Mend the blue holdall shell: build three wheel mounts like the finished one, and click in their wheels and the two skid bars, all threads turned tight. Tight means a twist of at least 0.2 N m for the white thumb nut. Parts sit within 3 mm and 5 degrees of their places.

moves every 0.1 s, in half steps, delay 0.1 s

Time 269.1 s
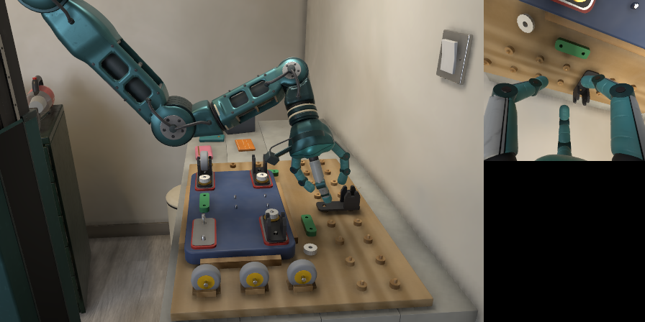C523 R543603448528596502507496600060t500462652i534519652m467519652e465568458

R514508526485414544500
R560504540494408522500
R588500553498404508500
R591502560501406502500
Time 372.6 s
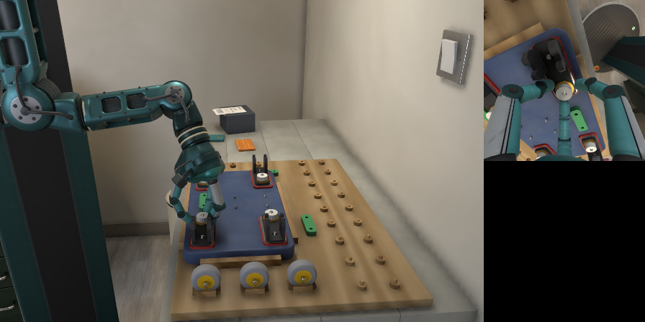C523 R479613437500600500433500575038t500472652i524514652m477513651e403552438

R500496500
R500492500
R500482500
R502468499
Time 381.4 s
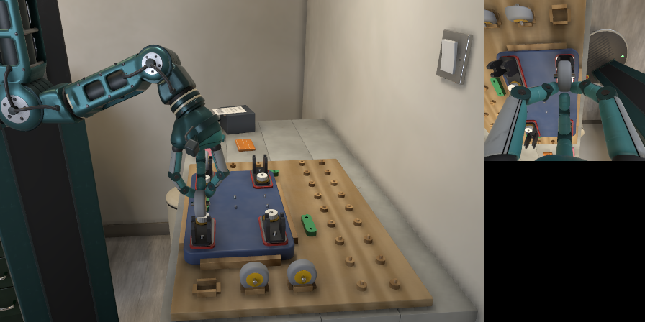C523 R480592428501600500412501548012t500482652i516509651m495503646e400552439

Ri490490494
Ri490490494
Ri490490494
Ri490490494
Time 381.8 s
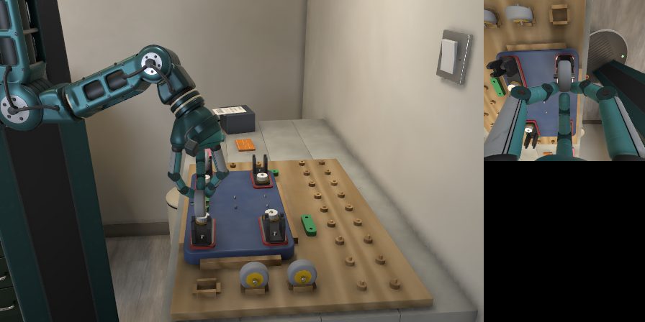C523 R480592428501600500412501548012t500482651i516509651m495503646e400552439

R500500500i490490494
R500506500499498503500i490490494
R499516503i490490494
R499526503i490490494
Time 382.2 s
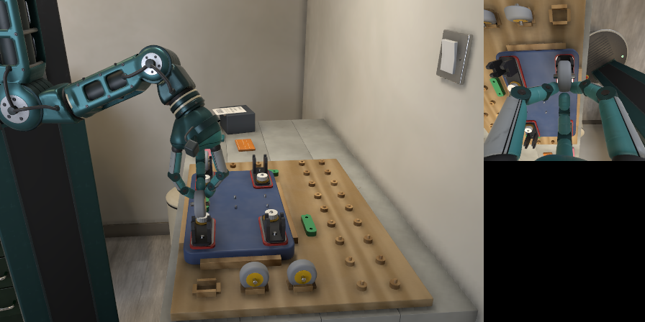C523 R480593428501600500412501547012t500482651i516509651m495503646e400552439

R498534501i490490494
R500532500i490490494
R500528500i490490494
R500520500i490490494
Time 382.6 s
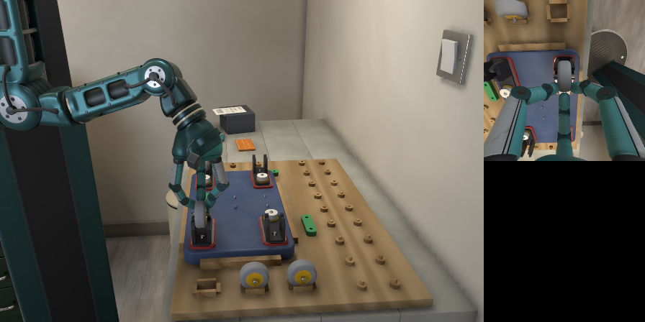C523 R480599428500600500412500547012t500482651i516509651m495503646e399552439

R500516500i490490494
R500510500i490490494
R500506500i490490494
Ri490490494
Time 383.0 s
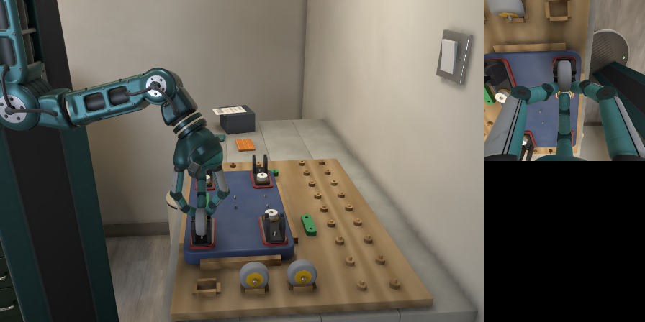C523 R480603428500600500412500547012t500483651i516509651m495503646e398552439

Rt500512494i488488492m502499499
Rt501514493i485486490m504498497
Rt501516492i483485489m506496496
Rt500513494i486488491
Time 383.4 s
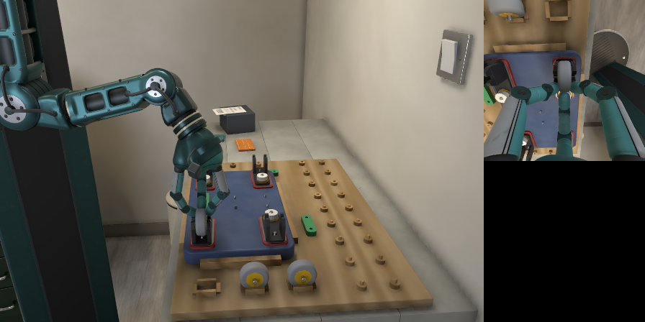C523 R480603428500600500412500547009t500483651i516509651m497502645e398552439

Rt500504498i495496497m500500501
Rt500499500i501500500m498501501
Rt500498500i501501500m497502501
Rt500498500i501501500m496502501
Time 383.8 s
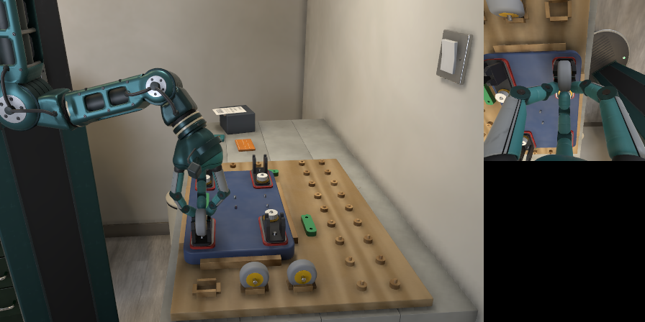C523 R480603428500600500412500547011t500481651i517510651m497502645e398552439

Rt500498500i502501500m496502501
Rt500497500i503502500m496502501
Rt500497500
hold
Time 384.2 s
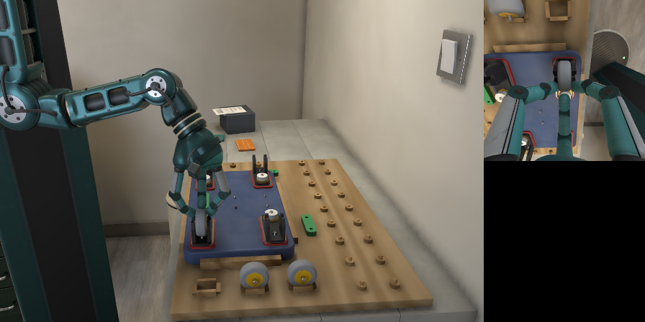C523 R480603428500600500412500547018t500479651i519511651m492505646e398552439

R500498500t500498501i502501501
R500494500t500498501i502501501
R500484500m498501501
R500474500i500500501m493504503
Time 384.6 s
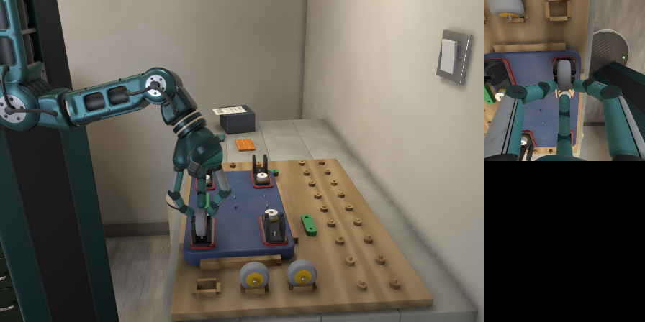C523 R480602428500600500412500547022t500477652i521512652m491505647e398552439

R500474500m491505504
R500482500m491505504
R500490500
Rt500499501m496502502
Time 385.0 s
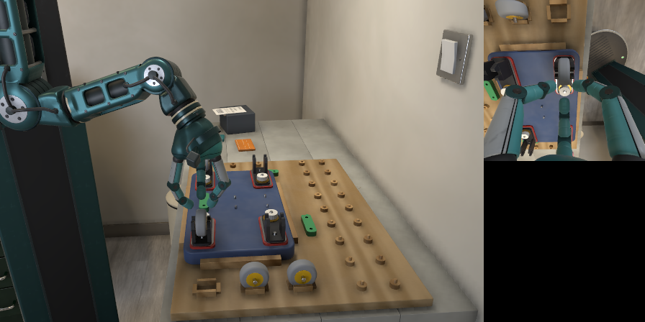C523 R479598428500600500412500547029t500476652i521512653m482510651e399552439

hold
hold
Rt500505500i495497500m504498500
Rt500506500
Rt500506500i495497500
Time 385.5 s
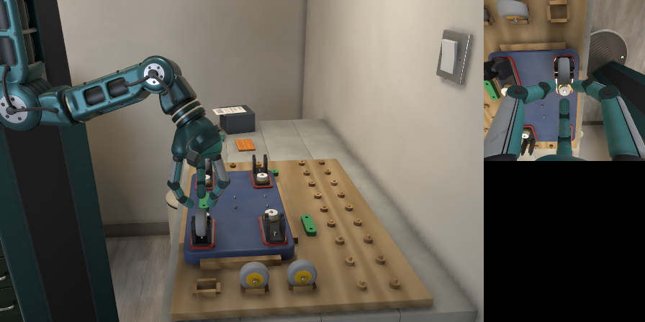C523 R479597428500600500412500547027t500478653i519511653m481511652e399552439

Rt500505500i495497500m504498500
Rt500506500i495497500m504498501
Rt500506500i495497500
Rt500505500i496497500m505497500
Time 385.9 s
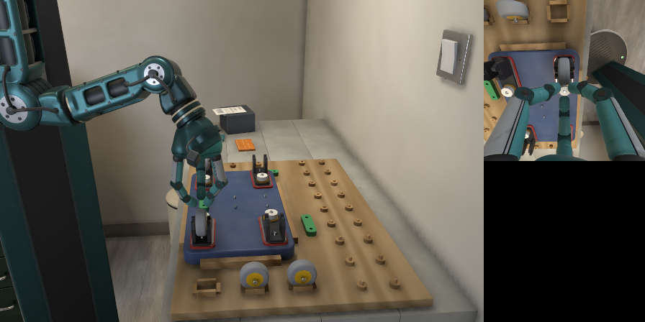C523 R479597428500600500412500547014t500485653i513507653m486508653e399552439

Rt500502499i498499499m503499499
Rt500506497i492495496m509495496
Rt500501500i499499500m502499500
R501500493t500503499i496497498m504497498
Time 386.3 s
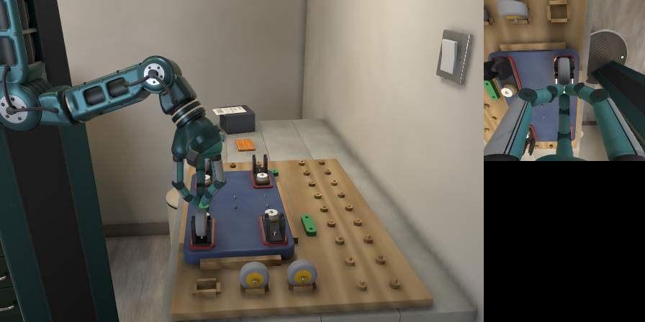C523 R479597428500600500412500547001t500491651i507504651m492505651e399552439

R502500483500498500500t500503499i496498498m503498498
R503500476t500499501i501501501m499500501
R502500474
R500504479
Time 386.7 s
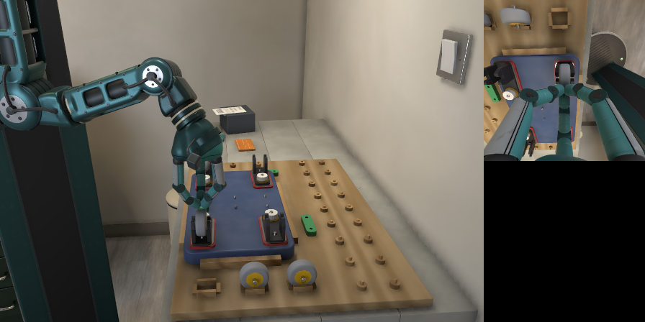C523 R480597424500600500411500546002t500491652i508504652m492505652e400552439

R501508488
R501512497
R500514500
R498518501
